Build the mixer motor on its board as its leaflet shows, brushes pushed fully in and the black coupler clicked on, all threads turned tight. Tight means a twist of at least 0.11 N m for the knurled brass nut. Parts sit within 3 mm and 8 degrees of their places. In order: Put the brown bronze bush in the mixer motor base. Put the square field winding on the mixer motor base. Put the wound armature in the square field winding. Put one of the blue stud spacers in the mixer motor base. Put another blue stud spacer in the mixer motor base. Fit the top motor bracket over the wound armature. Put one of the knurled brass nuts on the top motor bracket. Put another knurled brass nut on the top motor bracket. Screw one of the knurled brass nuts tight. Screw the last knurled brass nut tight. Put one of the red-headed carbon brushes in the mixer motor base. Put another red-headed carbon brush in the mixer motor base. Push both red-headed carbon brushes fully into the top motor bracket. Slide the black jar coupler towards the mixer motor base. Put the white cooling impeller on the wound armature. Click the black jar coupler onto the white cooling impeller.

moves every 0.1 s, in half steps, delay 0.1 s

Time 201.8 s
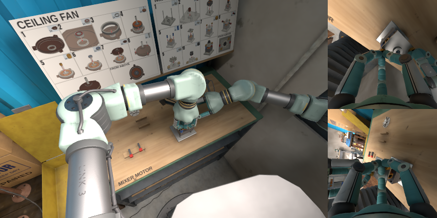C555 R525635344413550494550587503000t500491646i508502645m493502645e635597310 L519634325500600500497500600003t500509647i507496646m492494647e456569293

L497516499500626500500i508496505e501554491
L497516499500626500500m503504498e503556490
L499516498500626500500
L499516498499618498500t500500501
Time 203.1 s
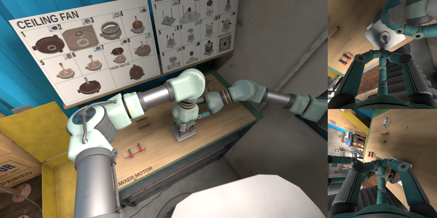C555 R525636344413550494550587502000t500491646i507501645m493501645e635597310 L519634325500600500594500534004t500510646i511494649m493497645e457580292

L499492496500396500500i497501499m499498501
L499496496500378500500i492503496
L499496498500374500500
L499496498500374500500e500468504
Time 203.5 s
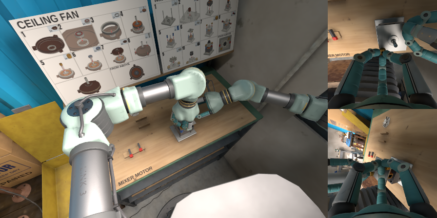C555 R525636344413550494550587502000t500491646i507501645m493501645e636597310 L519633325500600500554500584005t500510646i511494648m492496646e456573293

L499498498500374500500i498501499
L499498498500374500500
L499496498500374500500
L499496498500374500500
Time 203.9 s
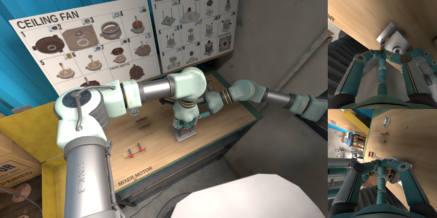C555 R525636344413550494550587502000t500491646i507501645m493501645e636597310 L519633325500600500475500597003t500509646i509495647m492496646e456566293

L499498498500374500500
L497498499500374500500
L499498498500376500500
L499498496500376500500
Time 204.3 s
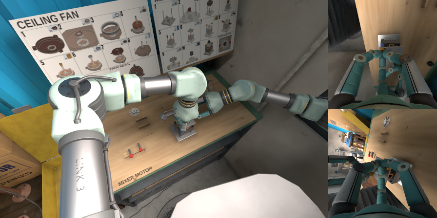C555 R525636344413550494550587502000t500491646i507501645m493501645e636597310 L518633325500600500412500548003t500509646i509495647m492496646e457559294

Rm504502500 L499498498500374500500
L499498498500374500500e509470501
L499498498500374500500
Rm503502499 L499498496500374500500
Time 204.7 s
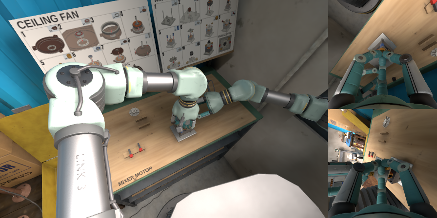C555 R525636344413550494550587502000t500490646i507501645m493501645e636597310 L519633325500600500405500470003t500509646i509495647m492496646e459552295

L497496499500374500500
L497496499500374500500
L497498499500374500500
L499498496500374500500
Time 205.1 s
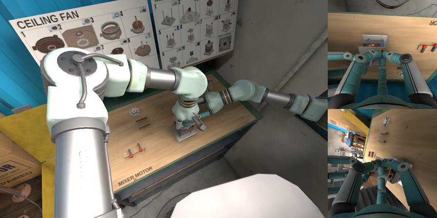C555 R525636344413550494550587502000t500490646i507501645m493501645e636597310 L518633325500600500457500410003t500509646i508495647m492496646e462545295

L499498498500376500500
L499496498500376500500
L499498498500374500500
L499498498500374500500e520478501
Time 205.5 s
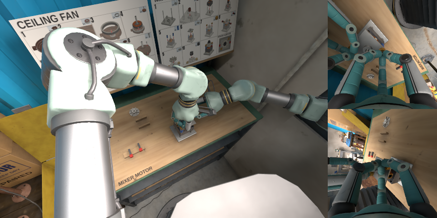C555 R525636344413550494550587502000t500490646i507501645m493501645e636597310 L519633325500600499536499407003t500509646i508495647m492496646e467537294

L499504496500398500500e510496503
L497512497500442500500
L497518497
L499516498
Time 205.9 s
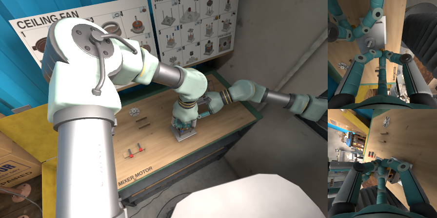C555 R525636344413550494550587502000t500490646i507501645m493501645e636597310 L518635325500600499580499440002t500509646i508496646m492496646e470534295

L499516496500524500500
L499516496500568500500m500499501
L500516496500604500500m500498501
L499514496498622501500t500498499i498500499m502500499
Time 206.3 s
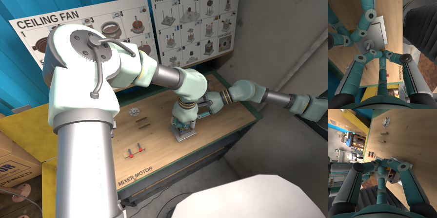C555 R525636344413550494550587503000t500490646i507501645m493501645e635597310 L518635325500600500563500423002t500510646i508496645m492497645e469536295

L500514496498626501500t500495497i494503497m506502497
L499514496498626501500
L498514494498626501500t500494497i494504497m507502497
L496512495498626501500i494504497m507503497
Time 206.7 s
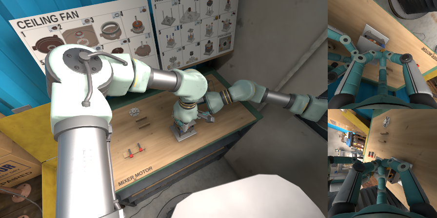C555 R525636344413550494550587502000t500490646i507501645m493501645e635597310 L519635325500600500490500401000t500509646i506496645m493497644e464544295

L496512495498626501500t500493497i493505496m508503496
L496512495498626501500t500492496i492506495m509504495
L497512497500626500500t500491496i491506495
L497512497500626500500i490506494m510505494
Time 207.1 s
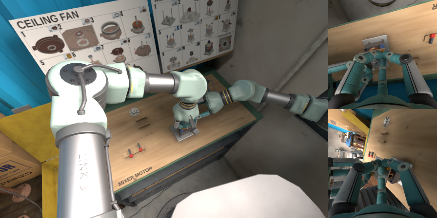C555 R525636344413550494550587502000t500490646i507501645m493501645e635597310 L519635325500600500422500438000t500508645i506496644m494497644e460551295

L497512497500626500500t500490495i489507494m511506494
L497512499498626501500i488507493m512506493
Ri496501499 L499512498498626501500t500489494i488508492m513507492
L499512498500626500500t500503501i503499502m498498502
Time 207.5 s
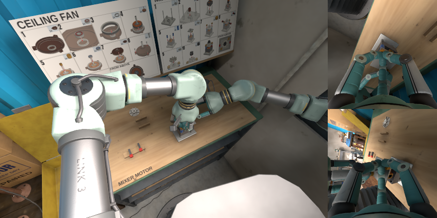C555 R525636344413550494550587503000t500490646i507501645m493501645e635597310 L519635325500600500401500513000t500508645i505497644m494498644e458558294

L499512496500626500500t500497499i498502499m503500499
L499512496500628500500t500492496i491505495m509504495
L497512497500628500500t500487493i486508491m515507491
L499512496500626500500
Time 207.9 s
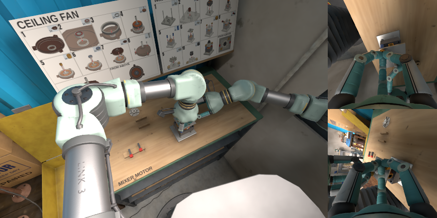C555 R525636344413550494550587502000t500490646i507501645m493501645e636597310 L519635325500600501441499581000t500508645i505497644m494498644e457564294

L499512496498626501500
L499510496498626501500m514507491
L499510496498626501500
L499510496500626500500t500489494
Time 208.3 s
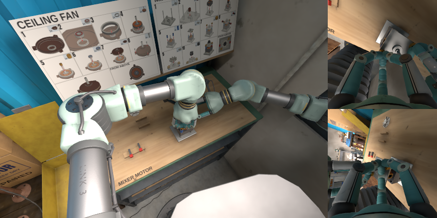C555 R525636344413550494550587502000t500490646i507501645m493501645e636597310 L519635325500600500516500599000t500508645i505497644m494498644e456570293

L499510496500626500500i487508492m513506492
L498510494500626500500
L498510494498626501500e507552491
L499510496498626501500i488507492
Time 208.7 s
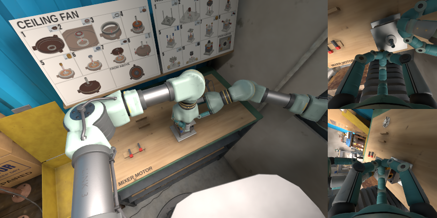C555 R525636344413550494550587502000t500490646i507501645m493501645e636597310 L519635325500600501582499557000t500508645i505497644m494498644e456576292

L497510497498602501500
L496510495500560500500
hold
hold
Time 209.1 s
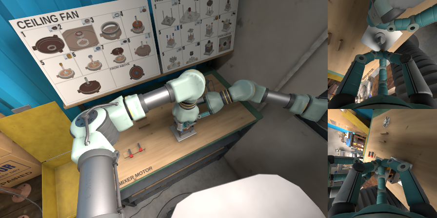C555 R525636344413550494550587502000t500490646i507501645m493501645e635597310 L519635325500600500600500506000t500508645i505497644m494498644e457582291

hold
Rt500503499 L497496497
L497484497498494501500
L497482497500458500500m512506492
L497486497500416500500t500490495m512506493
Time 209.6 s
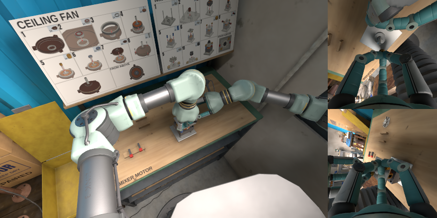C555 R525636344413550494550587502000t500490646i507501645m493501645e636597309 L519635325500600500600500506000t500508645i505497644m494498644e457582291

L499494496500388500500i489507493m512505493
L499496498500378500500
L499498498500376500500i489506493
L497498499500376500500t500502501i503498502m498498502
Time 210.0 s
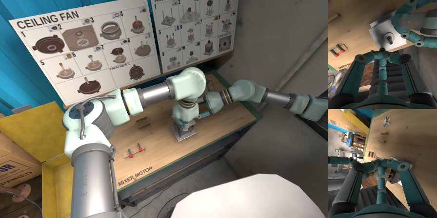C555 R525636344413550494550587502000t500490646i507501645m493501645e636597309 L519633325500600500577500564000t500508645i505497644m494498644e456574292

L497498499500378500500
L497498499500378500500
L499498496500378500500e504472505
L499498496500378500500
